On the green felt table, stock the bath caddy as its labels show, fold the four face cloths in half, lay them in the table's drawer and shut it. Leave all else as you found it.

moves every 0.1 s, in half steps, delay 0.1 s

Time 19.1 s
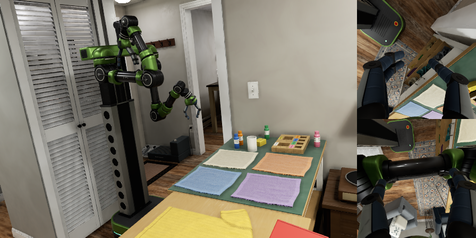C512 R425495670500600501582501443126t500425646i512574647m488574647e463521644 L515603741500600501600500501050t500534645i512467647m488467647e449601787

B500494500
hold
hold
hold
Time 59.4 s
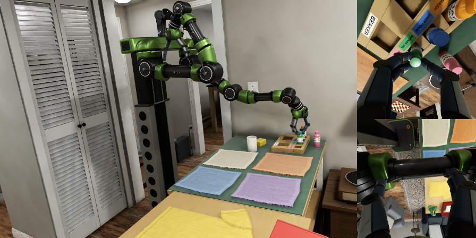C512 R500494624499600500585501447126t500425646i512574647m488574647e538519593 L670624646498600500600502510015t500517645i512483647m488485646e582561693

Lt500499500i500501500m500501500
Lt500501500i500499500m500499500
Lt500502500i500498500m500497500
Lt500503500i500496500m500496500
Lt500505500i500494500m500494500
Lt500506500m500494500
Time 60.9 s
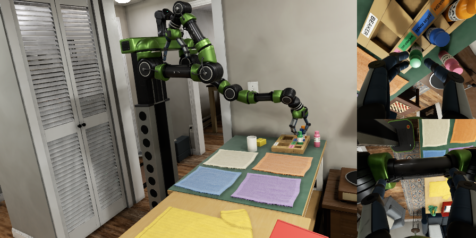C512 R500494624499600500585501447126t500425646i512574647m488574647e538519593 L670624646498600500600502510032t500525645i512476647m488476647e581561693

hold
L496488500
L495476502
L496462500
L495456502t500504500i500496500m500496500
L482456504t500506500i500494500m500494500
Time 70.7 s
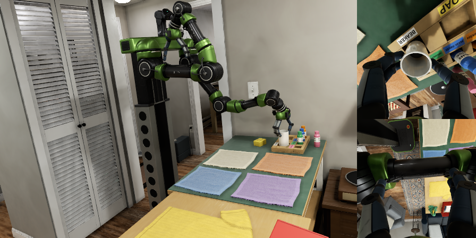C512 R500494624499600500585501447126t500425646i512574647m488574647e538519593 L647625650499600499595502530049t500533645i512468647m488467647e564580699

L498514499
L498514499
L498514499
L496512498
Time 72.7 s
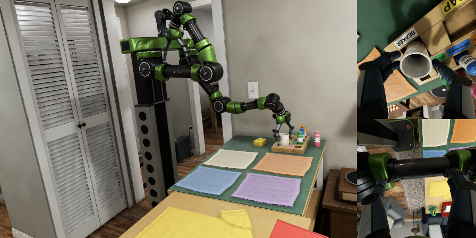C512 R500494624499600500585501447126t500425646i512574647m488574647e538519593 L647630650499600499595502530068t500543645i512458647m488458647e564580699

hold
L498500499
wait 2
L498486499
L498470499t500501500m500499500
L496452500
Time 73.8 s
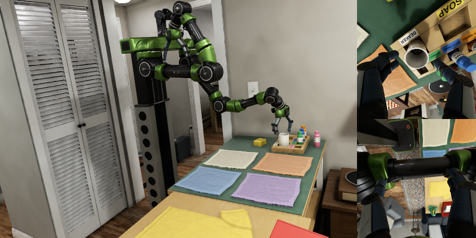C512 R500494624499600500585501447126t500425646i512574647m488574647e538519593 L644619652499600499594501534074t500546645i512455647m488455647e563581700

L440486563501478498500t500504500i500496500m500496500
L437502569503474499500m500497500
L435514568502474501500t500503500i500497500m500497500
L438526567502474501500i500498500
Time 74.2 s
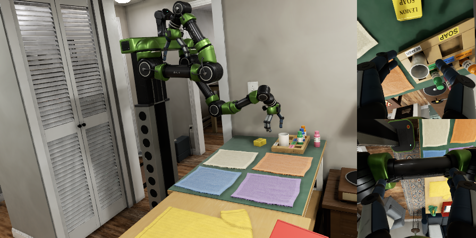C512 R500494624499600500585501447126t500425646i512574647m488574647e538519593 L635618663500600499588500547081t500550645i512452647m488452647e555588707

L440534563500474500500t500502500i500497500m500497500
L442540560502476501500i500498500
L444542555502478501500
L454546546502484501500
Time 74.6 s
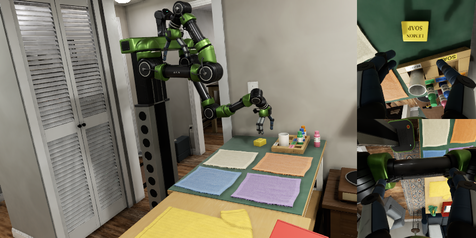C512 R500494624499600500585501447126t500425646i512574647m488574647e537519593 L625624674500600499581500559085t500551645i512449647m488449647e546594715

L461548536500488500500
L468546526500492500500
L474540520
L483526511
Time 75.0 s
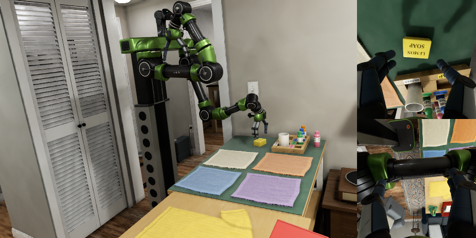C512 R500494624499600500585501447126t500425646i512574647m488574647e537519593 L620631679500600499577500563085t500551645i512449647m488449647e541597720

L491514504500498500500
hold
hold
hold
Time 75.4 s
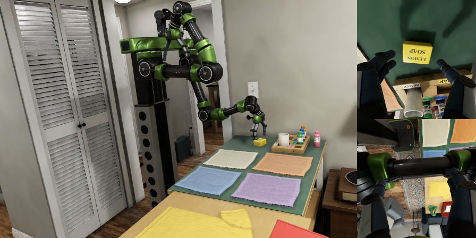C512 R500494624499600500585501447126t500425646i512574647m488574647e537519593 L619633680500600499577500564085t500551645i512449647m488449647e540597721

hold
L497510501m500501500
L497518501t500499500m500501500
L497530501502500501500i500501500
L497534501i500499500
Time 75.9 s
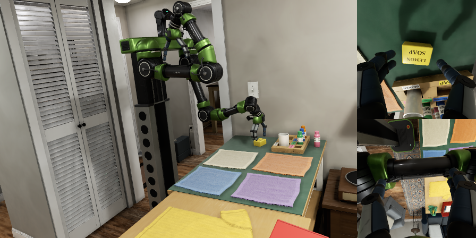C512 R500494624499600500585501447126t500425646i512574647m488574647e537519593 L619636680500600499577500564085t500551645i512449647m488450647e539597722

L497534501t500495500i500503500m500503500
L497530501501502498500t500499500i500502500m500501500
L496520500i500501500m500501500
L496510498
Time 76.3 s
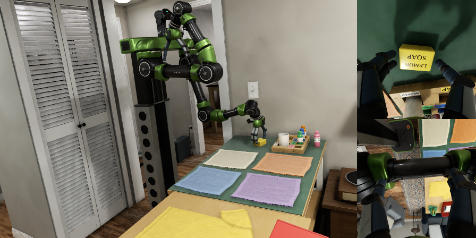C512 R500494624499600500585501447126t500425646i512574647m488574647e537519593 L619641681500600500577500564081t500549645i512451647m488451647e538598722

L496504498500500500500
L498502499
hold
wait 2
Lt500495500i500504500m500504500
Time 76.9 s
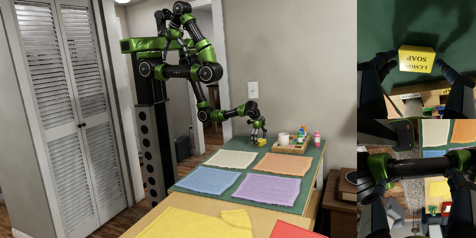C512 R500494624499600500585501447126t500425646i512574647m488574647e537519593 L619641680500600500577500564082t500550645i512451647m488451647e538598722

Lt500488500i500512500m500512500
Lm500512500
Lt500495500i500505500m500505500
Li500501500m500501500
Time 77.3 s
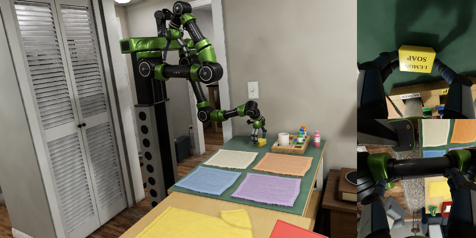C512 R500494624499600500585501447126t500425646i512574647m488574647e537519593 L619641680500600500577500564065t500541645i512458647m488458646e538598722

Lt500493499i500504499m500504499
Lt500488499i500508499m500508499
Lt500488499m500509499
Lt500488499i500510499m500510499
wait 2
L498486499
L501472498
L507458499500498500500
L516452499500494500500
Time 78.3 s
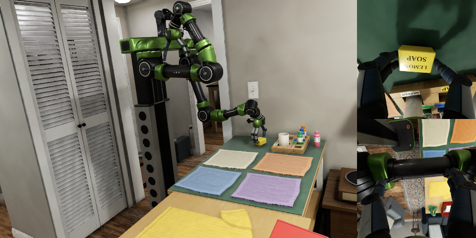C512 R500494624499600500585501447126t500425646i512574647m488574647e537519593 L619638680500600500577500564065t500541645i512458647m488458646e539597722

L533452501500490500500
L550458504500486500500
L565468505500484500500
L574476505500482500500
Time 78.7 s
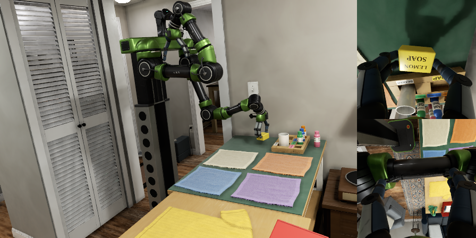C512 R500494624499600500585501447126t500425646i512574647m488574647e537519593 L629630681500600500572500570065t500541645i512458647m488458646e546595718

L582486502500480500500
L585492497500478500500
L586498495501478498500
L583500492501480498500
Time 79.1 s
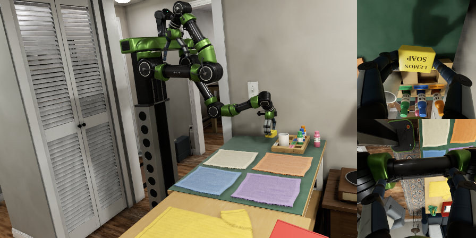C512 R500494624499600500585501447126t500425646i512574647m488574647e537519593 L642629681499600500563500577065t500541645i512458647m488458646e558589712

L581504488501480498500
L575504485500482500500
L567506481500486500500
L558508480
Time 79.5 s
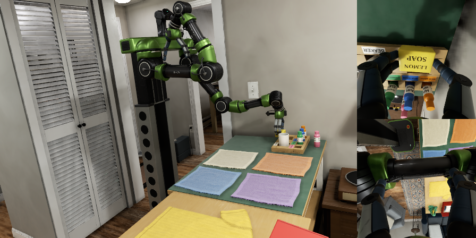C512 R500494624499600500585501447126t500425646i512574647m488574647e537519593 L655630679499600501555500584065t500541645i512458647m488458646e570579707

L547510479499496497500
L537510481
L523508487
hold
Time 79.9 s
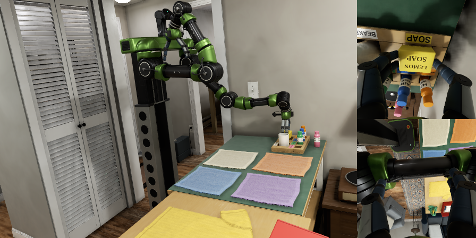C512 R500494624499600500585501447126t500425646i512574647m488574647e537519593 L663632676500600500553500585065t500541645i512458647m488458646e577572703

hold
hold
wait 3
L497502501
L497504501
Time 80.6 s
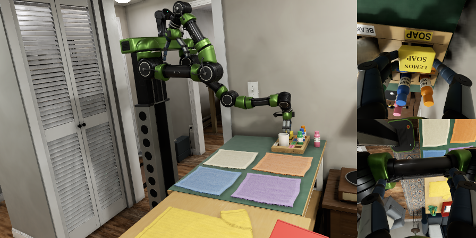C512 R500494624499600500585501447126t500425646i512574647m488574647e537519593 L663632676500600500553500585065t500541645i512458647m488458646e577572703

L497506501
L497508501
L497510501
L496510500
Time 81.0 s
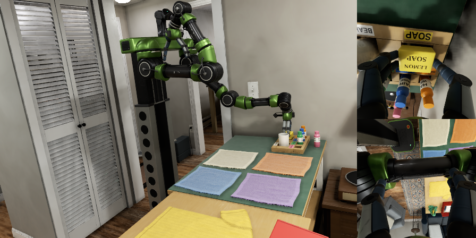C512 R500494624499600500585501447126t500425646i512574647m488574647e537519593 L663634676500600500553500585065t500541645i512458647m488458646e578572703

L496510500
L496510500
L496510500
L496508498
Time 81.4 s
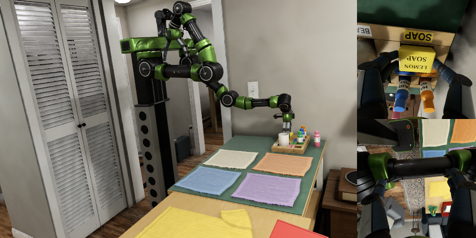C512 R500494624499600500585501447126t500425646i512574647m488574647e537519593 L663636676500600500553500585065t500541645i512458647m488458646e578572703

L498508499
L498506499
L496506500
L496504500
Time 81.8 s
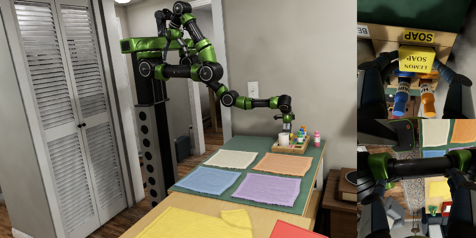C512 R500494624499600500585501447126t500425646i512574647m488574647e537519593 L663637676500600500553500585065t500541645i512458647m488458646e578571703

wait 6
L496498500
hold
hold
L497498501
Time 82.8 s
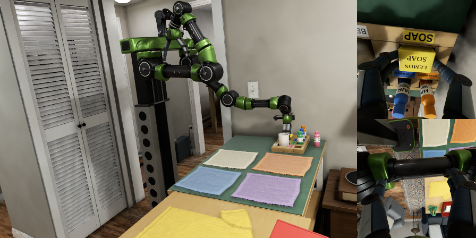C512 R500494624499600500585501447126t500425646i512574647m488574647e537519593 L663637676500600500553500585065t500541645i512458647m488458646e578572703

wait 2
Lt500494500i500505500m500505500
Lt500499500i500500501m500500501
Lt500501500i500498500m500498500
Lt500503500i500497500m500497500
Lt500504500i500497500m500497500
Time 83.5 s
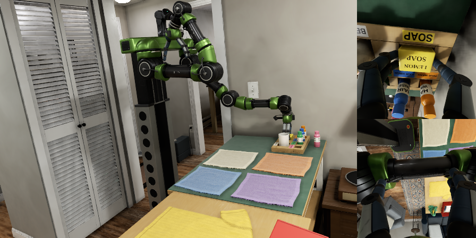C512 R500494624499600500585501447126t500425646i512574647m488574647e537519593 L663637676500600500553500585070t500543645i512456647m488456647e578571703

Lt500506500i500496500m500496500
L496500500i500498500m500498500
hold
Lt500501500
